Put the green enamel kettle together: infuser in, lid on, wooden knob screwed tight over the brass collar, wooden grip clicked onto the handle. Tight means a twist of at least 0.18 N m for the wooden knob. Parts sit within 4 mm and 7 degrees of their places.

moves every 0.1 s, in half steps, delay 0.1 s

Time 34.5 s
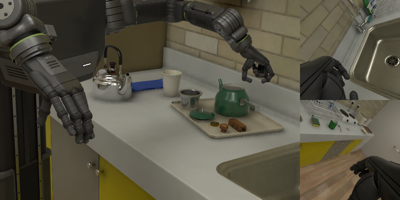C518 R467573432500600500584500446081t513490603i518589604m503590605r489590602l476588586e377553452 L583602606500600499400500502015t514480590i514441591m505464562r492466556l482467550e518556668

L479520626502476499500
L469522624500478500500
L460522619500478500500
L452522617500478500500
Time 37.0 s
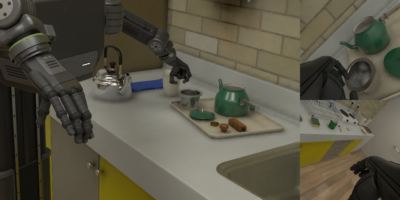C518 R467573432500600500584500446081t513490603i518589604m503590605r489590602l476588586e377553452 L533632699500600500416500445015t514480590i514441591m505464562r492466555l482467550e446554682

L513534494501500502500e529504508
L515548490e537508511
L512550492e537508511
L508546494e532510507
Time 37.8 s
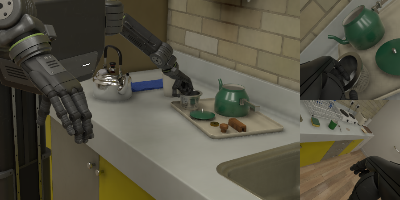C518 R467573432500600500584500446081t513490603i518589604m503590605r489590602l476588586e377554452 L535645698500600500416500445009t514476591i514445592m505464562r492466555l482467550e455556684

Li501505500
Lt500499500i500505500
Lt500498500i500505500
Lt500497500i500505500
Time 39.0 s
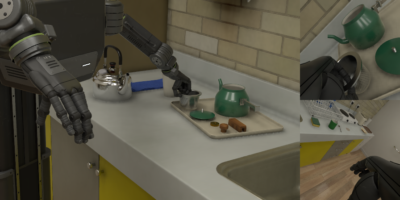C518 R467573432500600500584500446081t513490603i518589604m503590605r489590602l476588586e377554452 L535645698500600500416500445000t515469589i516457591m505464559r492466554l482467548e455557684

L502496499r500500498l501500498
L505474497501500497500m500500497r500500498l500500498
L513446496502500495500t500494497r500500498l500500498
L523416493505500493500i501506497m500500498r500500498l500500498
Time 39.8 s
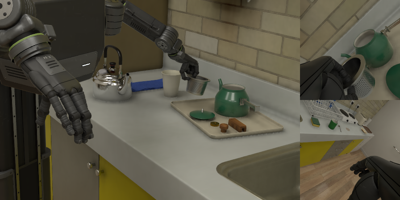C518 R467573432500600500584500446081t513490603i518589604m503590605r489590602l476588586e377554452 L544625696507600505417508445000t514469590i516457592m505463554r492466549l482466544e454548684

L607448477507502488500
L616470477507500488500i501507495m500499499r500499499l500499500
L616484477507500488500
L600492481506500490500
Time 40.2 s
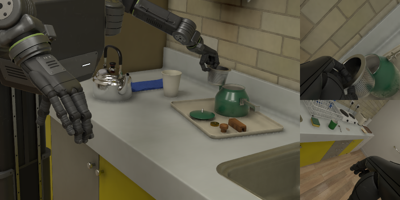C518 R467573432500600500584500446081t513490603i518589604m503590605r489590602l476588586e377554452 L565616692514599509417517446000t514468590i519458592m505462553r492465548l482465543e470549685

L574494484505500491500e562526499
L542496491504500494500r499499499
hold
L502498499
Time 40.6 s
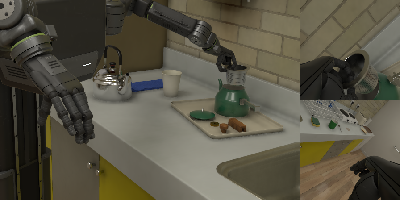C518 R468573432500600500584500446081t513490603i518589604m503590605r489590602l476588586e377553452 L576616689517598511418521447000t514468590i520458591m505462553r491464547l482465543e478552685

Lt503494496
hold
hold
hold
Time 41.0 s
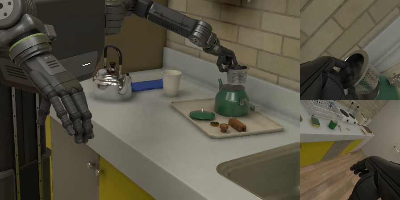C518 R467573432500600500584500446081t513490603i518589604m503590605r489590602l476588586e377553452 L576615689518598511418521447000t515469590i520458591m505462553r491464547l482465543e478553685

L496498502
Li498507495
hold
hold
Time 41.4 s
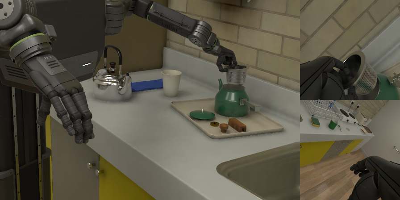C518 R467573432500600500584500446081t513490603i518589604m503590605r489590602l476588586e377553452 L576615690518598511418521447000t515469590i516458591m505462553r491464547l482465543e478553685

Lt503493497i501506496
hold
hold
L497520504502500499500
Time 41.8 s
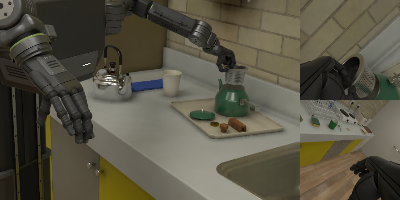C518 R467573432500600500584500446081t513490603i518589604m503590605r489590602l476588586e377553452 L576615690518598512418521447000t516469590i517458592m505462553r491464547l482465543e478553685

L499540507503500496500
L500560509
L501564511502500499500
L502554508498500505500
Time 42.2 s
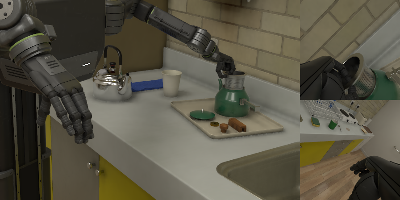C518 R467573432500600500584500446081t513490603i518589604m503590605r489590602l476588586e377553452 L576625691519597513418523447000t516469590i517458592m505462553r491464547l482465543e480556685

L500538504493500512500
L501526502490500516500
L499520503492500515500
hold
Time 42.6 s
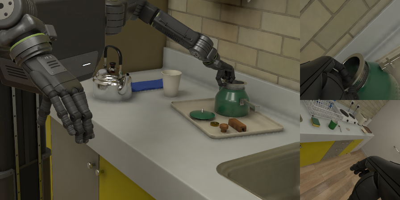C518 R467573432500600500584500446081t513490603i518589604m503590605r489590602l476588586e377553452 L576631692512599509417515446000t516469590i517458592m505462553r491464547l482465543e484555684

L498504501497500504500
hold
hold
hold
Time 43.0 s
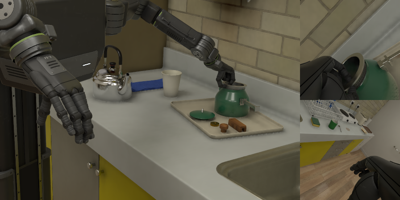C518 R467573432500600500584500446081t513490603i518589604m503590605r489590602l476588586e377553452 L576632692509599507417512446000t516469590i517458592m505462553r491464547l482465543e486555684

L497500499t501497499i500503498
Lt500499500i500501500
L497502499t500501500i500499500
L497504499t500502500i500498500
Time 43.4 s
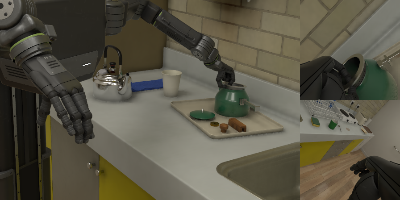C518 R467573432500600500584500446081t513490603i518589604m503590605r489590602l476588586e377553452 L576632692509599507417512446000t515469590i517457592m505462553r491464547l482465543e486555684

L495506498t500503500i500498500
L495508498t500504501i500497500
Lt500511501i499488499m500501504r500501503l500500501
Lt499516502i498488499m500502506l501502503
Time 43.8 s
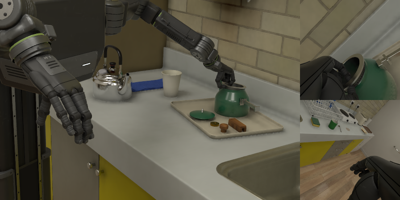C518 R467573432500600500584500446081t513490603i518589604m503590605r489590602l476588586e377553452 L576633691510599507417512446000t515469588i517454592m505462553r491464547l482465543e486555684

L495486498t499517503m500502506r501502504l501502504
L488466494t499506502i499499500m500500505r500501504l500501502
L464462480497500504500t500495499m500500504r500500503l500500501
L438474463496500506500t500491499r500499503l500500501e442488508
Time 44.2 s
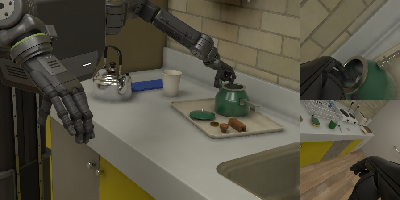C518 R468573432500600500584500446081t513490603i518589604m503590605r489590602l476588586e377553452 L574630691509599507417512446018t514484591i515444591m505464560r492466552l482467547e485554684

Re500500500 L420494450495500507500r500500502
L416514445493500508500l500500501
L424538453492500511500r500500501l500500501
L437558462492500511500r500500501l500500501
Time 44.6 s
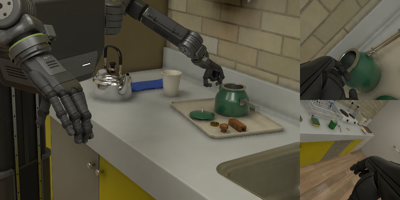C518 R467573432500600500584500446081t513490603i518589604m503590605r489590602l476588586e377553452 L559630681504600503416506446009t514476590i515445591m505464562r492466555l482467548e473552685

L456562474493500508500l500500501
L474552484495500507500l501500501
L488532493l501500501
hold
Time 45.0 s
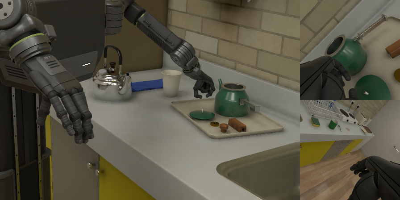C518 R467573432500600500584500446081t513490603i518589604m503590605r489590602l476588586e377553452 L553639677500600500416500446009t514476590i515445591m505464562r492466555l482467549e473554685

Ll500500501
hold
hold
L498514501
L499530503499498498500
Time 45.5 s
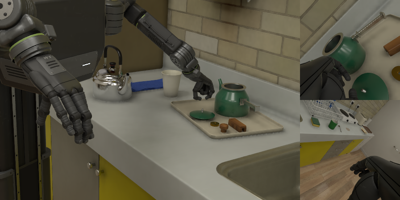C518 R467573432500600500584500446081t513490603i518589604m503590605r489590602l476588586e377553452 L553640677500600500416500446009t514476590i515445591m505464562r492466555l482467550e474554685

L501542502
L501542502e513526498
L500538500
L498532501t500498500i499502500
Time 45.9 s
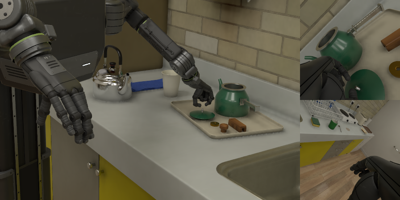C518 R467573432500600500584500446081t513490603i518589604m503590605r489590602l476588586e377553452 L554647677500600500417500445009t514476590i515445591m505464562r492466555l482467550e476558685

L498522501t500496500i500505500
L498512501
Li500505500
Lt500498500i500505500
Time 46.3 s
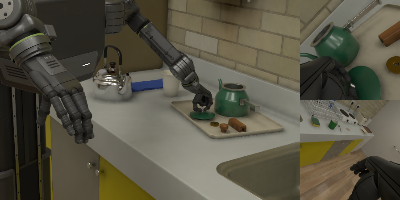C518 R467573432500600500584500446081t513490603i518589604m503590605r489590602l476588586e377553452 L553651677500600500417500445003t514473590i515449591m505464562r492466555l482467550e478560685

Li500505500
Lt500498500i500505500
Lt500497501i501505500
Lt500496500
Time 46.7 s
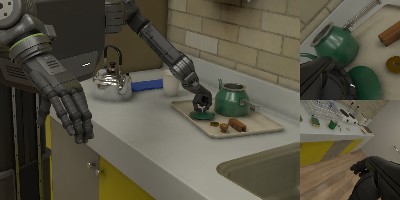C518 R467573432500600500584500446081t513490603i518589604m503590605r489590602l476588586e377553452 L553651677500600500417500445000t514471590i516454592m505464562r492466555l482467550e478560685

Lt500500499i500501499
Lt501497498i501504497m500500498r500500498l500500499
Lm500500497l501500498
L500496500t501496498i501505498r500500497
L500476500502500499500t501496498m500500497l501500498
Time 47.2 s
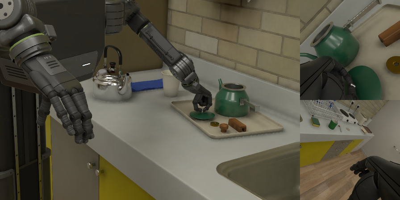C518 R467573432500600500584500446081t513490603i518589604m503590605r489590602l476588586e377553452 L553651677500600500417500445000t514470590i517456591m505464560r492466554l482467549e478560685

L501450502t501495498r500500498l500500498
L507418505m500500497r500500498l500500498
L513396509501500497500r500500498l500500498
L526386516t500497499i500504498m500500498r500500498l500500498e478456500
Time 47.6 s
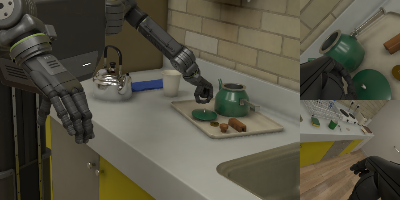C518 R467573432500600500584500446081t513490603i518589604m503590605r489590602l476588586e377553452 L554642678501600500417501445000t515467589i517458591m505464556r492466551l482467546e476557685

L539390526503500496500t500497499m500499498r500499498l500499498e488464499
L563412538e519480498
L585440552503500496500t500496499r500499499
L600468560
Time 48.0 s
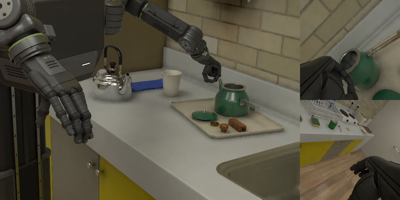C518 R467573432500600500584500446081t513490603i518589604m503590605r489590602l476588586e376553452 L565623684503600502417503445000t515467590i516458591m505463554r492465549l482466544e476550685

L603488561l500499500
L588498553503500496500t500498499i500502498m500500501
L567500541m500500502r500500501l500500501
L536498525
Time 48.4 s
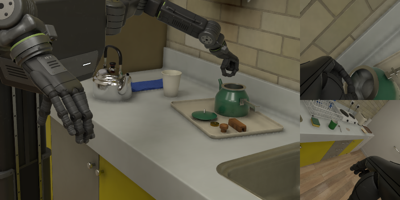C518 R468573432500600500584500446081t513490603i518589604m503590605r489590602l476588586e376553452 L580621693503600502417504445000t514467590i516458591m505463555r492465549l482465544e487551683

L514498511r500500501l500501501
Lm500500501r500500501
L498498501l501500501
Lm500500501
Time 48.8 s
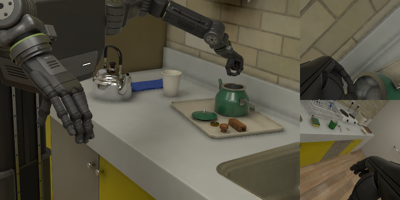C518 R467573432500600500584500446081t513490603i518589604m503590605r489590602l476588586e376553452 L584621695504600503417505445000t514467590i516458591m505463556r492465550l482466545e492552682

L495500498i500502499
L478500486t500501500i500499500m500500502r500500501l500500501
L455502471t500505501i499492501m500500504r500502503l500501502
L428502453498500501500t500508501i498488500m500500505r500501504l500501503e442492513
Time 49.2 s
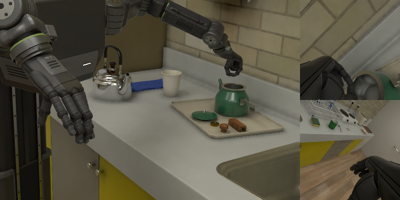C518 R468573432500600500584500446081t513490603i518589604m503590605r489590602l476588586e376553452 L582622694504600503417505445000t514468590i516457591m505463558r492465551l482466546e491551682

L409506442497500504500r500501504l500501503e426492513
L400516435r500500502
L402532436497502504500t500502500i500498500
L417558444495502504500
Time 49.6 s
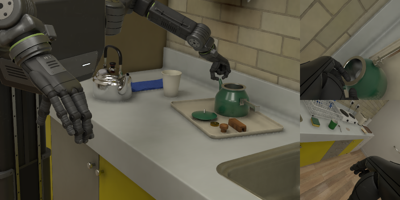C518 R467573432500600500584500446081t513490603i518589604m503590605r489590602l476588586e377554452 L566623684503600503417504445008t514475591i515446591m505463562r492466555l482467549e479550685

L433578454
L454580469495500504500
L473566480
L487540491
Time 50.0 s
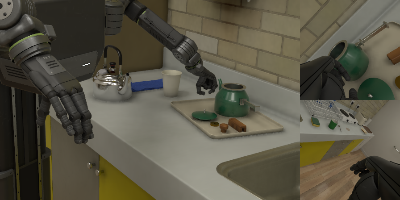C518 R467573432500600500584500446081t513490603i518589604m503590605r489590602l476588586e377554452 L555636676502600501416502445009t514476591i515445591m505463562r492466555l482467550e474552685

L495516498499500503500
hold
hold
hold
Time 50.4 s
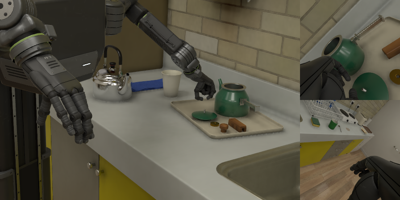C518 R467573432500600500584500446081t513490603i518589604m503590605r489590602l476588586e377554452 L554640676500600500416500445009t514476591i515445591m505463562r492466555l482467550e476553685

L500516500e505516502
L503532501
L504544500
L504544503
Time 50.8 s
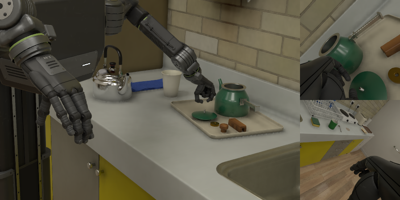C518 R467573432500600500584500446081t513490603i518589604m503590605r489590602l476588586e377553452 L555643676500600500416500445009t514476591i515445591m505463562r492466555l482467550e477555685

L503540501
L500534500t500497500i500503500
L498522501t500495500i500505500
L498512501
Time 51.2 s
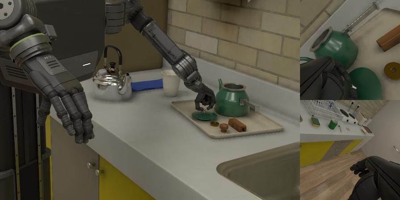C518 R467573432500600500584500446081t513490603i518589604m503590605r489590602l476588586e377553452 L555651676500600500416500445005t514473591i515448592m505463562r492466555l482467550e481559685

Li500505500
Li500505500
Lt500499500i500505500
Lt500497500i501505500
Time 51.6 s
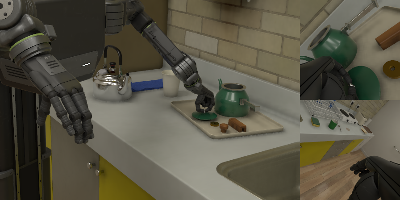C518 R467573432500600500584500446081t513490603i518589604m503590605r489590602l476588586e377553452 L555651676500600500416500445000t514471591i515453592m505463562r492466555l482467550e482559684

Lt500496500i500504500
Lt500499499i500502499
Lt501497497i501503497m500500498r500500498l500500498
Lm500500497
Lt501495498i501505498r500500497l501500498
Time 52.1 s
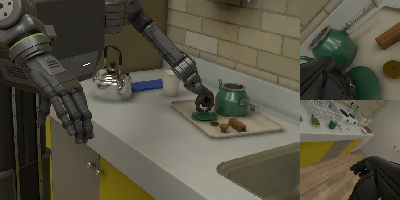C518 R467573432500600500584500446081t513490603i518589604m503590605r489590602l476588586e377553452 L555651676500600500416500445000t514470590i516455591m506463561r492466554l482467549e482559684

L497496499m500500497l501499498
L497484499r500500498
L498470501m500500497r500500498l500500498
L502452504
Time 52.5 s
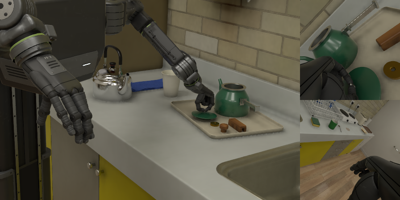C518 R467573432500600500584500446081t513490603i518589604m503590605r489590602l476588586e377553452 L555650676500600500416500445000t515470590i516456592m506463558r492466552l483466546e481559685

L504438505i501504497m500500497r500500498l500500498
L507422505
L511410508501500497500
L520406513r499499499l500499499
